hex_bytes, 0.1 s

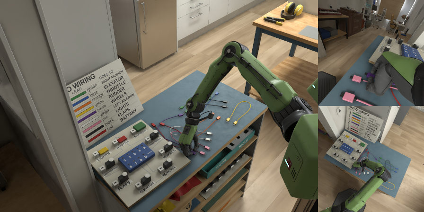R 110 1063 880, 23 95 -22, -68 0 -73, 2, tips 17 34 107, 18 59 109, 7 44 74, -10 40 66. Base. Camera 1941, -3 66 75, 100 4 0

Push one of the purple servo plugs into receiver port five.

800800800800800800FFF7FF8287F58017D17EA8017FE7DC8008047F0800800800
